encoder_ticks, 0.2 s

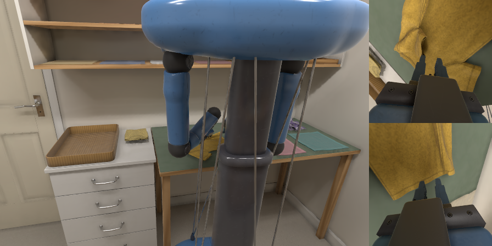R joints -11 -6 114 3 -78 -95, 497 -128 65, 48 13 -86, 83 23 50, 24. L joints -41 -4 113 -28 -101 -20, 410 65 65, 38 27 -88, -71 -53 -47, 24. Torso joints 693. Base. Camera -725 264 620, 93 -9 -36, -9 -100 2
1928,1984,3347,2077,1155,972,24,1585,2003,3336,1735,901,1819,24,693,0,0,2048

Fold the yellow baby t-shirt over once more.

1931,2000,3341,2075,1089,971,28,1593,2000,3349,1787,870,1842,29,693,0,0,2048
